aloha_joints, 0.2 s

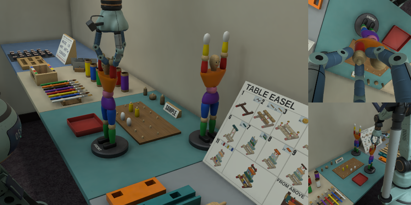R joints 6 4 114 1 55 -114, 387 -43 334, -1 0 -100, -30 95 0, 24, tips 0 -21 147, 17 10 147, -17 10 147. Torso joints 287. Base. Camera 318 -963 593, 20 90 -40, 98 -20 2
[0.107, 0.069, 1.993, 0.009, 0.963, -1.991, 0.17, 0.000, -0.021, 0.147, 0.017, 0.010, 0.147, -0.017, 0.010, 0.147, 0.287, 0.000, 0.000, 0.000]

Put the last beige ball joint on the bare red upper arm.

[0.107, 0.069, 1.993, 0.009, 0.963, -1.991, 0.23, 0.000, -0.025, 0.147, 0.020, 0.011, 0.147, -0.021, 0.011, 0.147, 0.287, 0.000, 0.000, 0.000]
